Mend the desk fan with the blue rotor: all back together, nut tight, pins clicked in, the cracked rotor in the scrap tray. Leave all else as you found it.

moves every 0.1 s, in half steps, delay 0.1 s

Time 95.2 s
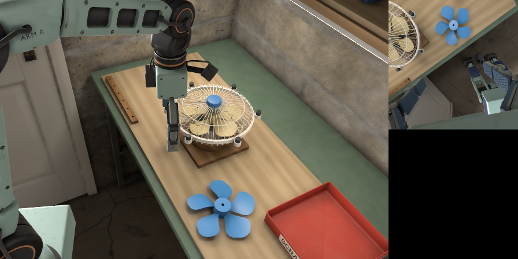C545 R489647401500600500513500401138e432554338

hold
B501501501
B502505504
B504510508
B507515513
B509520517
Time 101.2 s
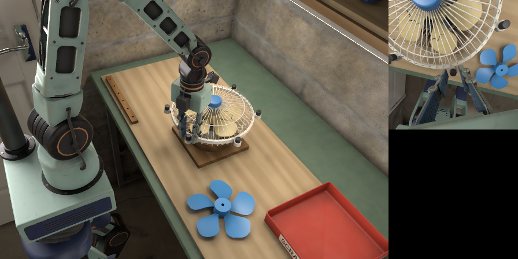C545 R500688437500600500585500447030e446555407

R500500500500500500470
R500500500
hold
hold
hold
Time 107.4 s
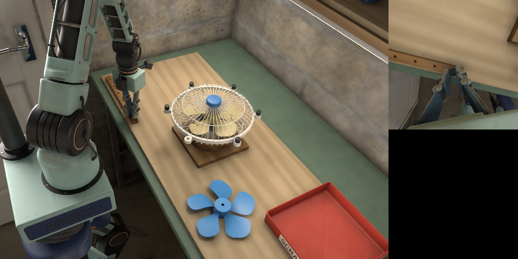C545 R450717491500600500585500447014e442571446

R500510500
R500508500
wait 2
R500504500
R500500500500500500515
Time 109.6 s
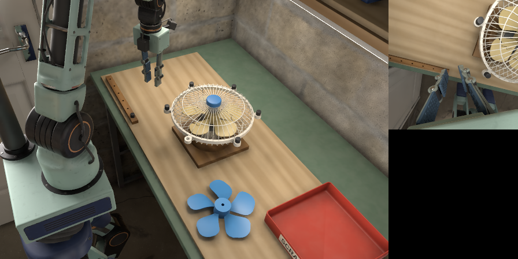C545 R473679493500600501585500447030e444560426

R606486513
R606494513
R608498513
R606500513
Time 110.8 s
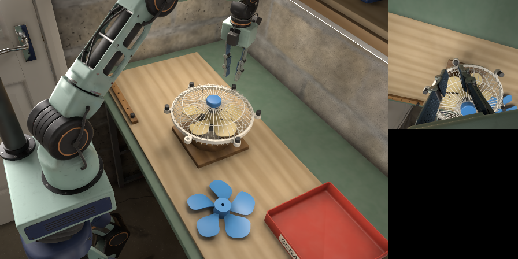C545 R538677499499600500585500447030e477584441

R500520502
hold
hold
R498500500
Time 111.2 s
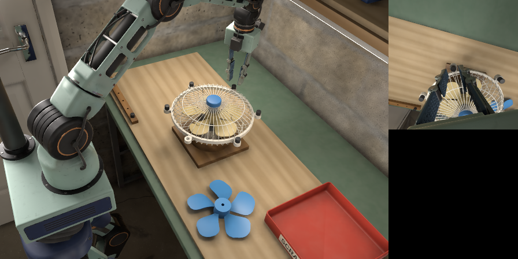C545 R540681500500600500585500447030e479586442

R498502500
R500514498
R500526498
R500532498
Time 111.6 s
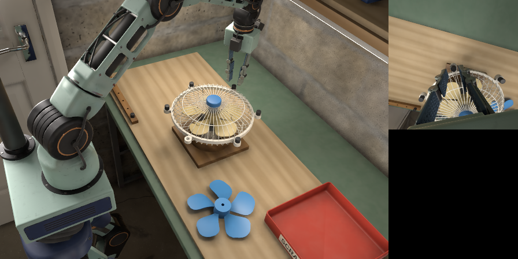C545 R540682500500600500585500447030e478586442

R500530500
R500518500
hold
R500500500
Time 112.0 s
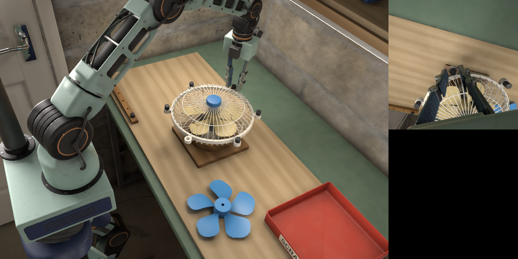C545 R540688499500600500585500447030e479588443

R500500500500500500471
hold
hold
hold
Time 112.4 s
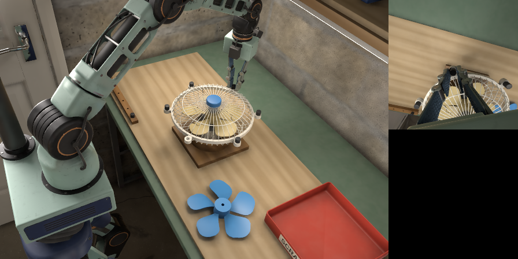C545 R540688499500600500585500447018e480588443

hold
hold
hold
hold
R500490500500454500500
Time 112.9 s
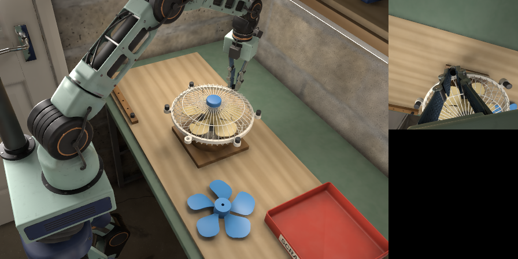C545 R540688499500600500585500447014e480588443

R500482500500422500500
R500478498500480500500
R500476498502564500500
R500484500500604500500
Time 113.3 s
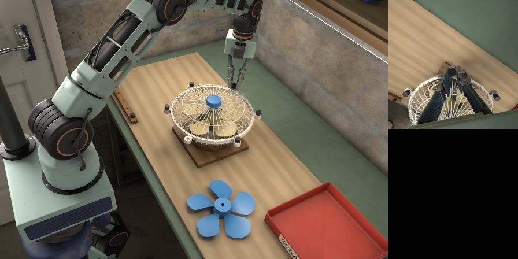C545 R540686499500600500596500471014e481588441

R500494500498596500500
R500498500498518500500
R498498500500442500500
R500498498502442500500
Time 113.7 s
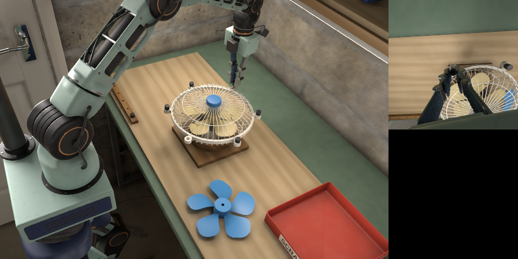C545 R540684500500600500569500427014e478587443

hold
hold
R500502502
hold
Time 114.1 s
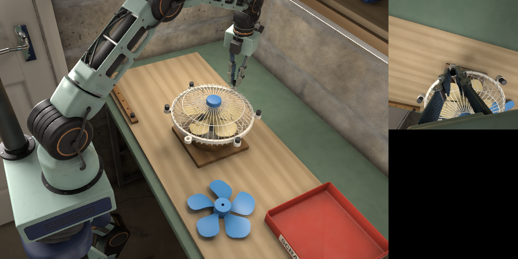C545 R540683499500600501585500447014e479586441

R500498500
R498482500
R496466500
R476456500
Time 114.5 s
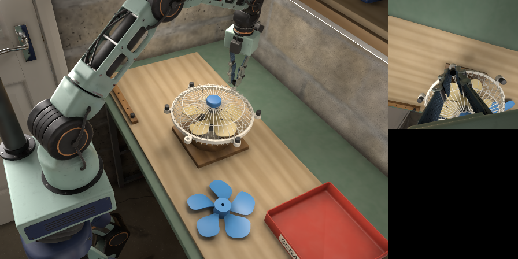C545 R540682499500600500585500447014e479586441

R452456500e460462492
R422468501498500500500
R404486501
R396498503
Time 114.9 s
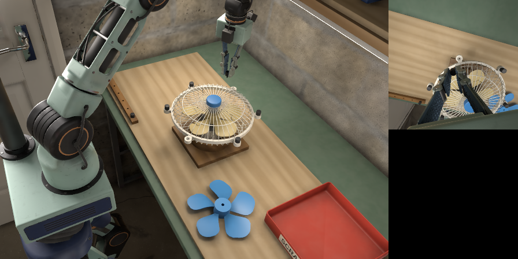C545 R530674500500600501585500447014e471578439

R394500501
R394504501
R394508501
R396510501
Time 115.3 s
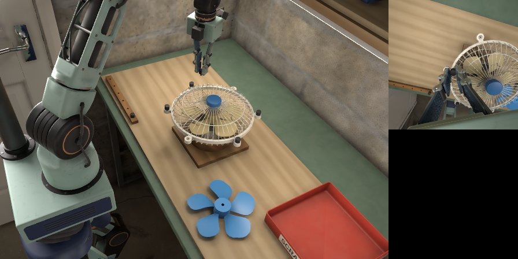C545 R507674501501600500585500447014e458569435

R396514501
R396518503
R396522503
R398526503
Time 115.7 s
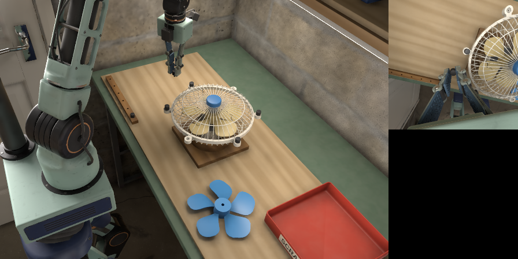C545 R485677501500600500585500447014e449564433

R402532501
R404542501
R410552501
R418564501
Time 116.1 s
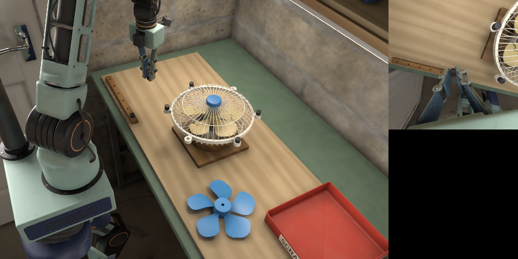C545 R463684502500600500585500447014e442563433

R430572503
R444584503
R462586502
R480570500
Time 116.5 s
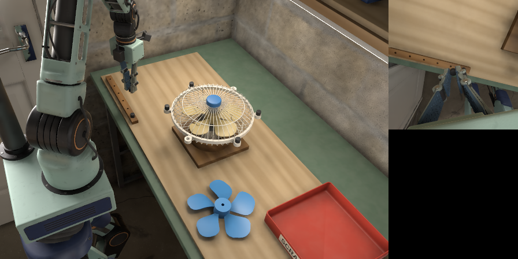C545 R449697503500600500585500447014e438567442

R492546498
R498522498
hold
hold
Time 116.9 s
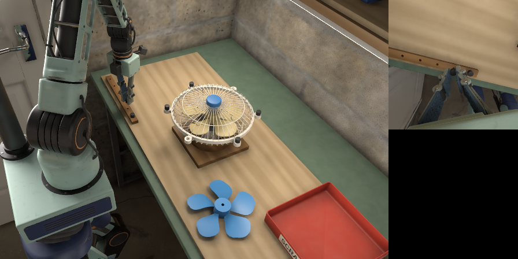C545 R445711503500600500585500447014e439572448

hold
R500500500
R500504500
R498508498
R498508496
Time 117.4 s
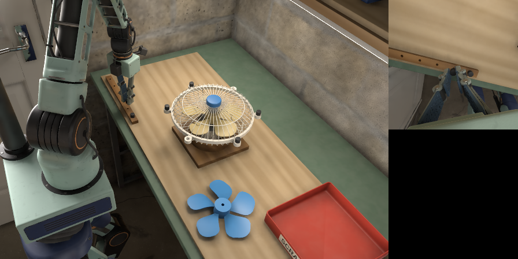C545 R445711503500600500585500447014e439572448

R498508494
R500508496
R500510500
R500510502
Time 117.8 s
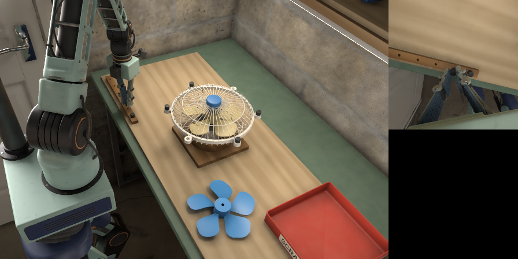C545 R445713502500600500585500447014e439573449

R500512500
R500512500
R500512500
R500510500
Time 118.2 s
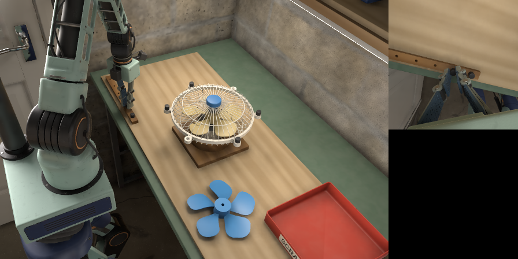C545 R445716502500600500585500447014e439574450

R500510500
R500510500
R500510500
hold
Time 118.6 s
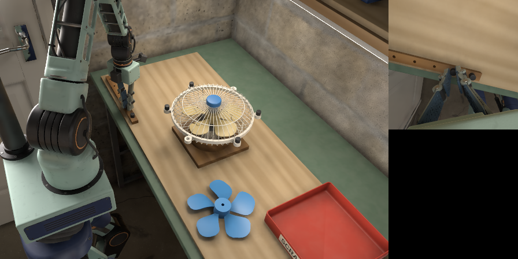C545 R445718502500600500585500447014e439575452

hold
R502504500
R502500500500500500516
hold
hold
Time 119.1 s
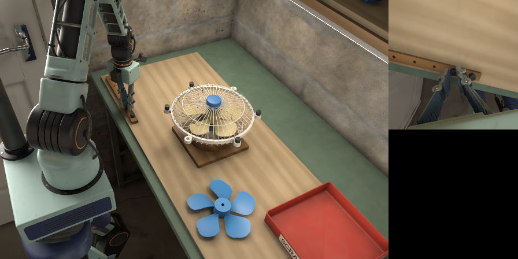C545 R445718502500600500585500447016e439575452

hold
R500496500
R500484500
R500466500500502500500
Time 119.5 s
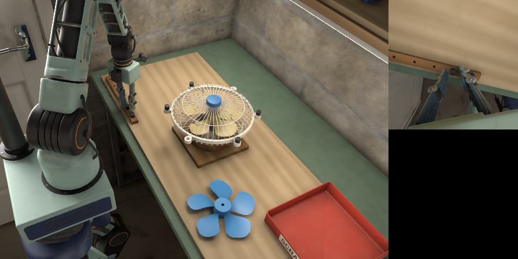C545 R445717502500600500585500447031e439575452

R502438496500514500500
R508416492500528500500
R516404486500536500500
R526404480500540500500
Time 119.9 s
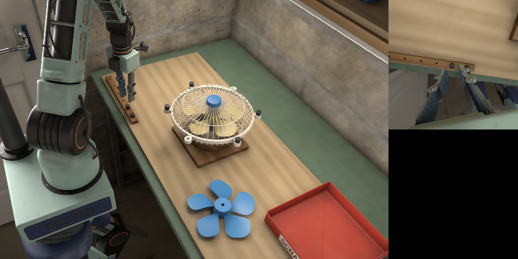C545 R446702501500600501576500436031e437569444

R536412470500542500500
R548422462498542500500
R560434453498542502500
R568446447498540502500
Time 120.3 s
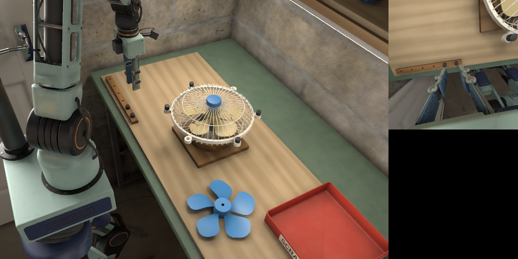C545 R453686495500600501556500417031e435560428

R573460439498540500500
R575472437498542498500
R577484437500542500500
R577494437500540500500
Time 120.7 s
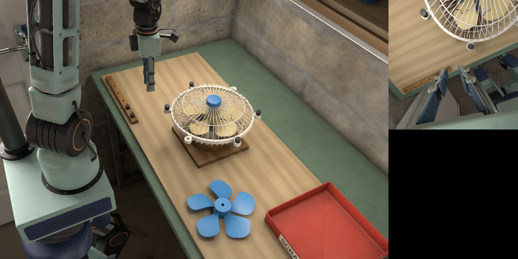C545 R470676480500600501524501403031e436556417

R568506447498534500500
R550516460498528498500
R528526480498520498500
R508530494498512500500
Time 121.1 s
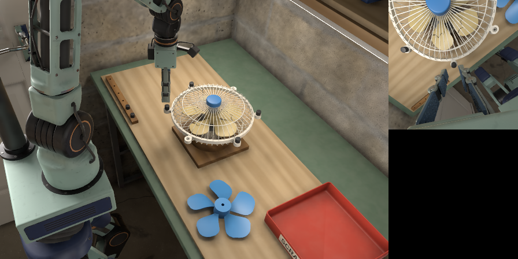C545 R483678470500600501500501400031e439555413

R502522500500506500500
R500508500
R500500498500500498500
hold
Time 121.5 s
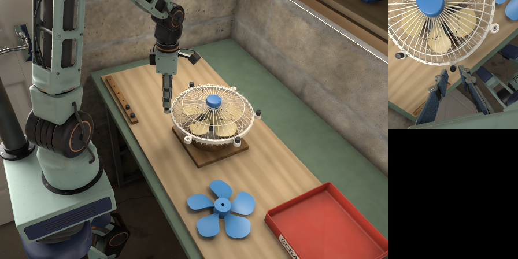C545 R483681469500600500496500400031e440556416

hold
R498514502
R498526504
R498532504
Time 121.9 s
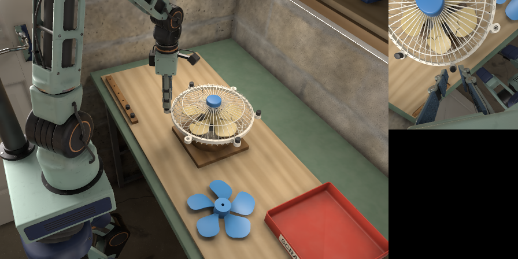C545 R483683469500600500496500400031e440556416

R500530502
R500518498
hold
hold
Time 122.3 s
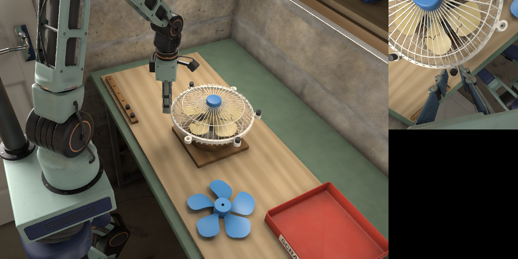C545 R483688470500600500496500400031e442558420

R500500500500500500470
hold
hold
hold
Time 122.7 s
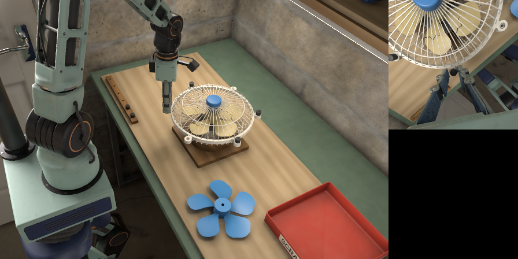C545 R483688470500600500496500400019e442558420

hold
hold
hold
hold
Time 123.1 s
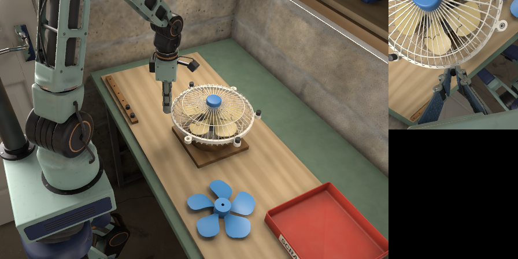C545 R483688470500600500496500400014e442558420

R500490500500454500500
R500482500500422500500
R500478500500482500500
R500480500500566500500
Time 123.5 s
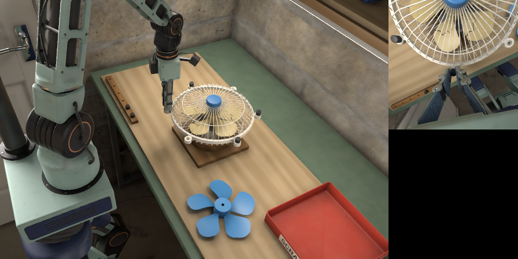C545 R483687470500600500527500404014e442557419

R500488500500606500500
R500494500500596500500
R500496500500518500500
R500496500500444500500
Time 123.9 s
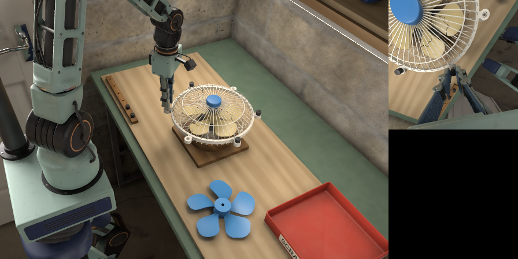C545 R483684470500600500466500406014e440557418

R500498500500442500500
hold
R500500500500496500500
R500500500
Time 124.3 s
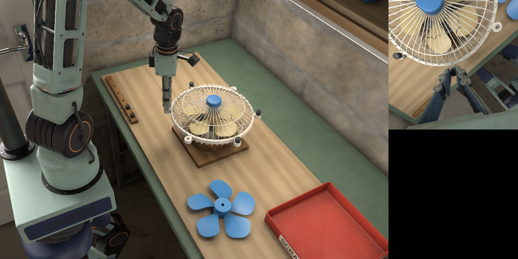C545 R483684470500600500496500400014e441557417

hold
R498498502
R494484504
R486470512
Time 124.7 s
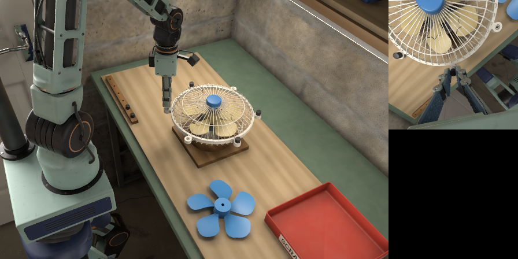C545 R483683470500600500496500400014e441557417

R462472536
R439486561
R425498575e480508534
R421506577
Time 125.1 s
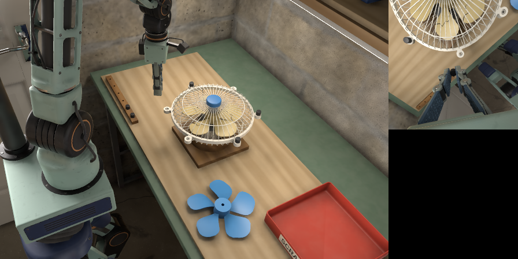C545 R473678480501600500496500400014e438556417

R419514577
R421522577
R425532575
R427542573
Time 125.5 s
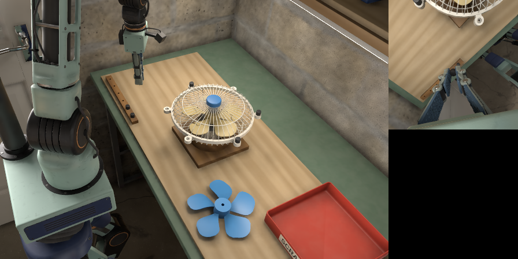C545 R457682496501600499496499400014e434559427

R433558567
R441572557
R454588542
R470592530
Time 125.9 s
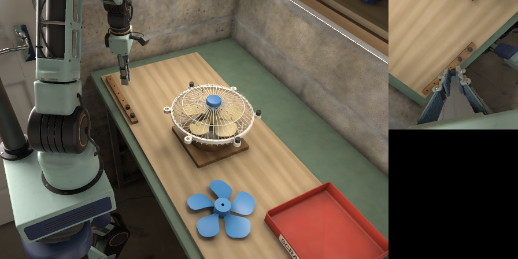C545 R444693509501600499496499400014e431567443

R486576516
R496554506
R500526500
R500508498
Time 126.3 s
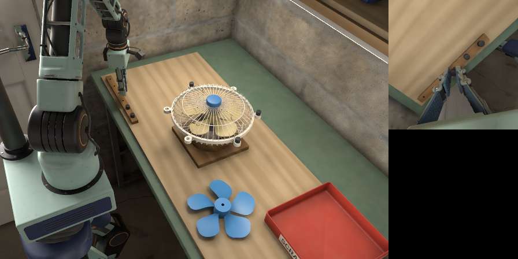C545 R440710513500600500496500400014e430576453

hold
hold
R500500500
R498504500
R496506500
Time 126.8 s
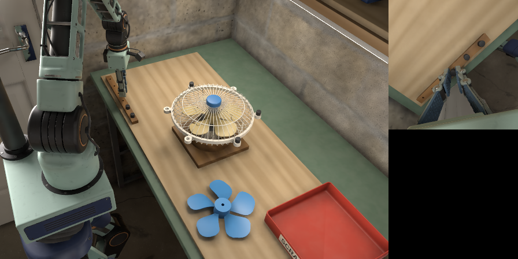C545 R440711513500600500496500400014e430576454

R496508500
R496508498
R498510498
R498510500
